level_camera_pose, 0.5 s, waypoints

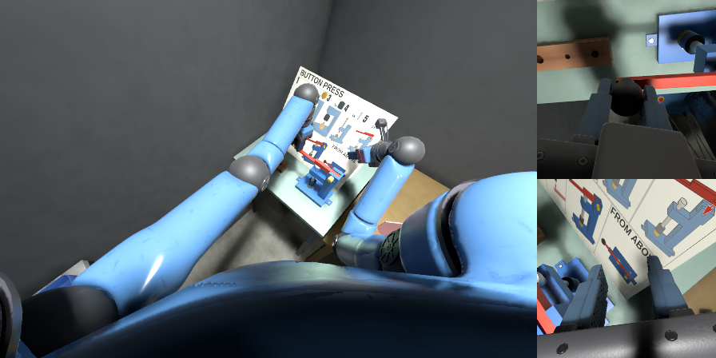R 337 546 438, -8 79 60, 96 -10 26, 43. L 118 580 510, 1 100 0, 49 0 -87, 32. Base. Camera 800, 0 86 51, 100 0 0
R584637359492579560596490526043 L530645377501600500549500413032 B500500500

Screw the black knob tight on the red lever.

R584636359 L529645377500600500450500413026
